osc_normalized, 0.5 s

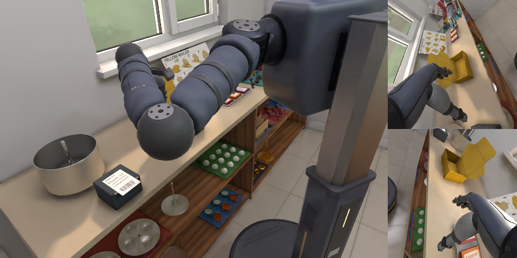R 567 -102 911, -1 1 -100, 2 100 1, 96, tips 15 -12 123, 21 106 124, 4 106 125, -12 106 122, -28 102 103. L 269 425 1075, 15 13 -98, -71 71 -1, 96, tips 15 12 123, 21 -105 125, 4 -106 125, -13 -107 121, -28 -104 102. Base. Camera -479 569 1433, 80 -29 -52, -38 -92 -8

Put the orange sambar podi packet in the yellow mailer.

[0.000, -0.009, -0.002, 0.000, 0.000, 0.000, -1.00, 0.000, 0.000, 0.000, 0.000, 0.000, 0.000, 0.000, 0.000, 0.000, 0.000, 0.000, 0.000, 0.000, 0.000, 0.000, 0.005, -0.003, -0.001, 0.000, 0.000, 0.000, -1.00, 0.000, 0.000, 0.000, 0.000, 0.000, 0.000, 0.000, 0.000, 0.000, 0.000, 0.000, 0.000, 0.000, 0.000, 0.000, 0.741, -0.080, -0.357]
